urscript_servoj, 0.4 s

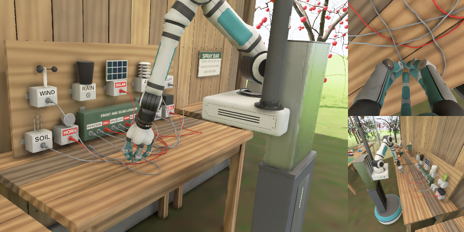R joints -50 40 125 102 -17 125, 403 297 59, 34 -4 -94, -94 -2 -34, 17, tips 0 -16 147, 16 -5 147, 10 14 147, -10 13 147, -17 -6 147. Torso joints 766. Base. Camera -370 1099 514, 58 -78 -25, -79 -60 6
servoj([-0.8714, 0.7026, 2.1782, 1.7833, -0.2979, 2.1830])
rq_move(228)
set_thumb([0.000, -0.016, 0.147])
set_index([0.016, -0.005, 0.147])
set_middle([0.010, 0.014, 0.147])
set_ring([-0.010, 0.013, 0.147])
set_little([-0.017, -0.006, 0.147])
set_torso([0.766])
set_base([0.000, 0.000, 0.0000])

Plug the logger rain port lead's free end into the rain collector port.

servoj([-0.8664, 0.8039, 2.0978, 1.6972, -0.2899, 2.2704])
rq_move(255)
set_thumb([0.000, -0.007, 0.147])
set_index([0.006, -0.002, 0.146])
set_middle([0.004, 0.006, 0.147])
set_ring([-0.003, 0.005, 0.146])
set_little([-0.009, -0.003, 0.147])
set_base([0.000, 0.000, -0.0002])
